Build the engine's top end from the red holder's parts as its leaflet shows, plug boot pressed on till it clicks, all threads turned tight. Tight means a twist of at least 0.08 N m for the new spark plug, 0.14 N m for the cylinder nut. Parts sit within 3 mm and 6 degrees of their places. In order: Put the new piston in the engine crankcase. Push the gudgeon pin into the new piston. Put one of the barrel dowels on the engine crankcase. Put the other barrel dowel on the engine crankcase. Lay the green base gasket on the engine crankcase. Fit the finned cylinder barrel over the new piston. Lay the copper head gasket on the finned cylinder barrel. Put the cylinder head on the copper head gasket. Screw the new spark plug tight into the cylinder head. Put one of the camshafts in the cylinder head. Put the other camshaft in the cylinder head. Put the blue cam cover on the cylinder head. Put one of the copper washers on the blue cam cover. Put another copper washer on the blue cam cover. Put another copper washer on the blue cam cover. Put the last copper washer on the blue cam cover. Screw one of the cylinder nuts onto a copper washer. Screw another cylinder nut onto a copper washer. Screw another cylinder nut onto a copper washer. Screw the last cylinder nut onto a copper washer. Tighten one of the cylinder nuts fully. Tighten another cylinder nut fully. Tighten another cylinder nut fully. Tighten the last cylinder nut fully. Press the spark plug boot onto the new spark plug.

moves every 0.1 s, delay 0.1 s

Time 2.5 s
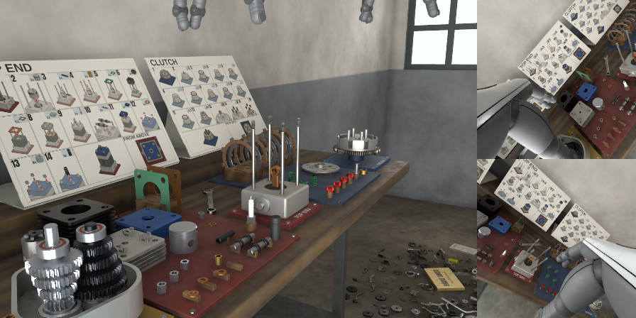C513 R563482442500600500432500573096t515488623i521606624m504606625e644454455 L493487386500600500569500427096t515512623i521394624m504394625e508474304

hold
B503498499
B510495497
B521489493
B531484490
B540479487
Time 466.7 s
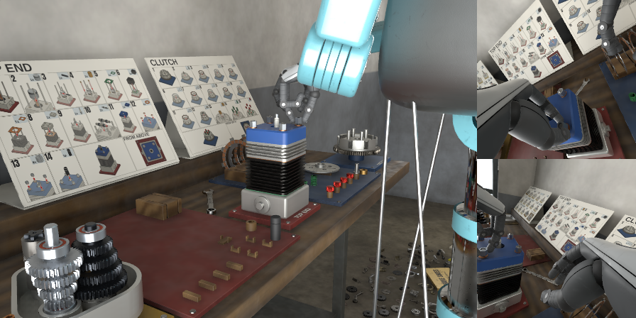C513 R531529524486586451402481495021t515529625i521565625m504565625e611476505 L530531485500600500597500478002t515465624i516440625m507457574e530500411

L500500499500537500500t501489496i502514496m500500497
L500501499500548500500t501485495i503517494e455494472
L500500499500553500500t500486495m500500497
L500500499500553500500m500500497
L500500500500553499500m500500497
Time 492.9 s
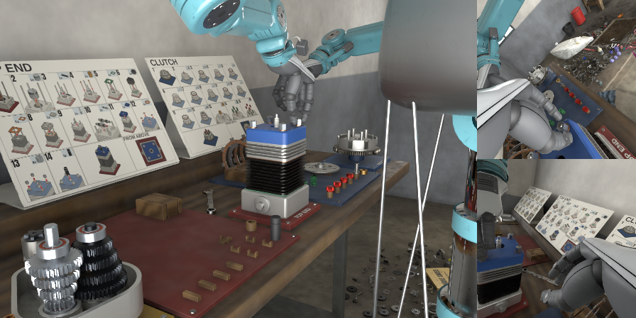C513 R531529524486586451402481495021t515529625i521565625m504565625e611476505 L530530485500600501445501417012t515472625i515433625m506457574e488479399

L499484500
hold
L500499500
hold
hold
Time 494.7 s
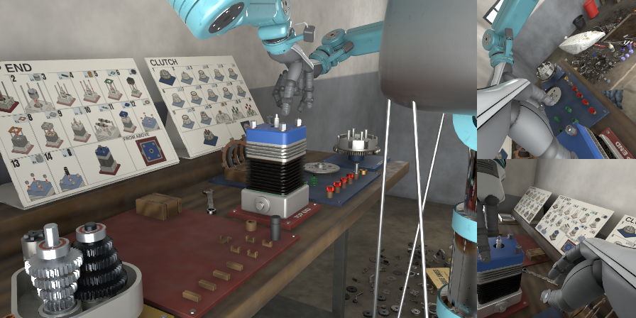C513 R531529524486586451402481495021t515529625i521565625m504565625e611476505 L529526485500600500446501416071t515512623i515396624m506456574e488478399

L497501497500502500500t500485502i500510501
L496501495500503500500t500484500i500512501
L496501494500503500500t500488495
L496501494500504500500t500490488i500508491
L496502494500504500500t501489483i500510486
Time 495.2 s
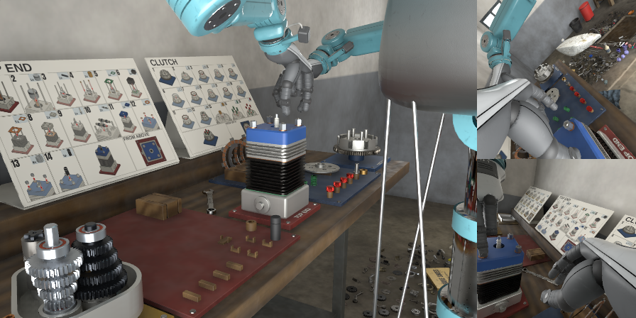C513 R531529524486586451402481495021t515529625i521565625m504565625e611476505 L528526482500600501441501419043t516492620i516411625m506456574e486477397

L495502494500504500500t500491487i500511483
L495501493500504500500t501489492i501510489
L495501493500504500500t500489497i501510495
L495501493500505500500t500494499i501510499
L495502493499505500500t501494500i501506500
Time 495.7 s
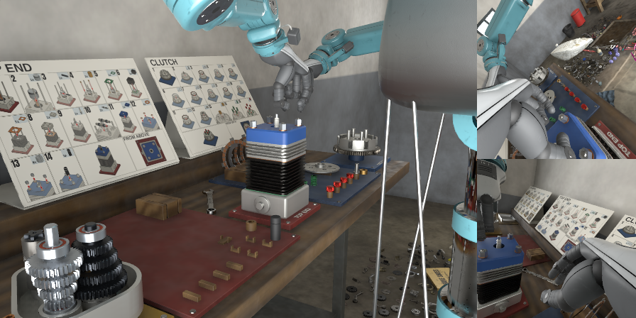C513 R531529524486586451402481495021t515529625i521565625m504565625e611476505 L525527479500600501435501424019t516477606i517429608m506456574e485475394

L495502494500505500500
L496502495500505500500t500502500i500502499m500500499
L496502495500504500500t499505500i500502500m501500500
L496502495500504500500t500499500m500500501
L496502495500505500500m500500501
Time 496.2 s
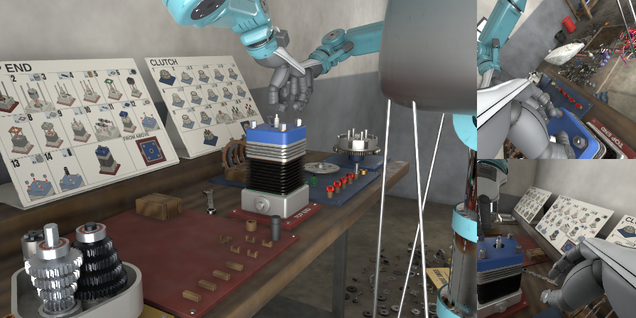C513 R531529524486586451402481495021t515529625i521565625m504565625e611476505 L523528476500600501429501430018t516477607i517433608m507456574e483474392

L497502495500505500500i500501500
L497502495500504500500t500499499i500503499m500500499
L497503495500504500500t500496498i501506497m500500497
L496503495499504500500t500500499i500501499m500500499
L496504494499504500500t501499500i500498500m500500501
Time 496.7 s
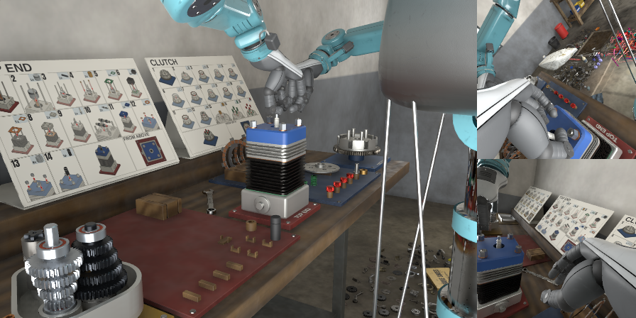C513 R531529524486586451402481495021t515529625i521565625m504565625e611476505 L521529473500600500423501436010t517472605i518437606m506457573e483473391

L496506494500504500500t500500501
L497507496500503500500t500500501i500498501
L498507498500503500500
L500508499
L500508500
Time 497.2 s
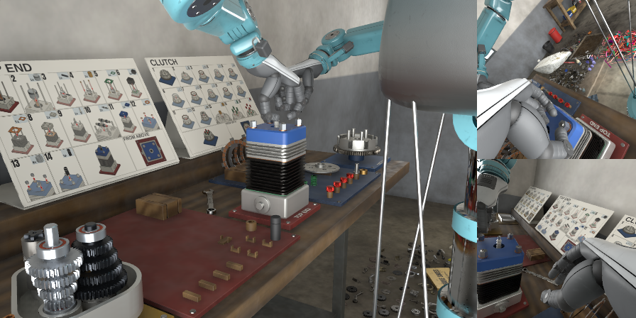C513 R531529524486586451402481495021t515529625i521565625m504565625e611476505 L519533471501600500420501441012t517472606i518434608m506457574e483474391

L500506500
L500506500
L500505500
L500504500
hold
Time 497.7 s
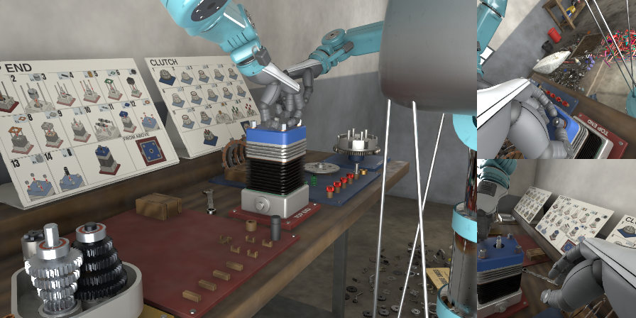C513 R531529524486586451402481495021t515529625i521565625m504565625e611476505 L519536471500600500420501441012t517472606i518434608m506457574e484475391

L500501500
hold
hold
L500500501500494500500t500497500i500503500
L500500501500489500500t500495500i500505500
L500499500500491500500
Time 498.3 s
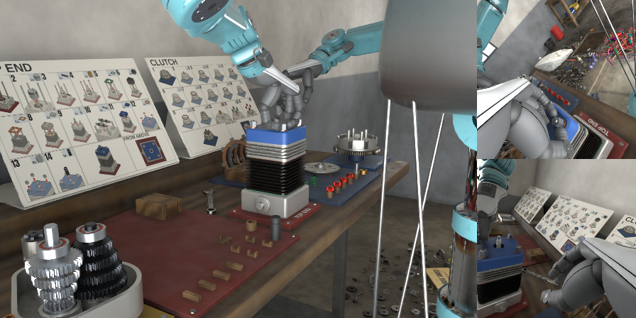C513 R531529524486586451402481495021t515529625i521565625m504565625e611476505 L519536472500600500425500434009t517470607i518436608m506457574e484475389

Li500505500
Li500505500
L500501500t500499500i500505500
Li500505500
L500500500500502500500t501497497i501505497m500500499
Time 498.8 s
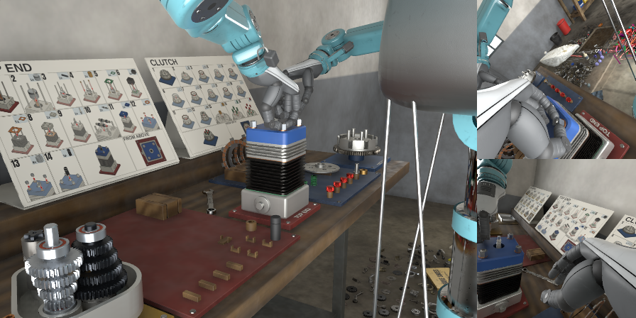C513 R531529524486586451402481495021t515529625i521565625m504565625e611476505 L519536472500600500427501432003t517467607i518442608m506457574e484476389

L500500499500510500500t502485492i503514491m500500497
L500501499500518500500t503476485i505521483
L500500499500522500500t503475483i506523480m500500497
L501501499500523500500t503473482i506526480m500500497
L501501500500522500500i506526479m500500497
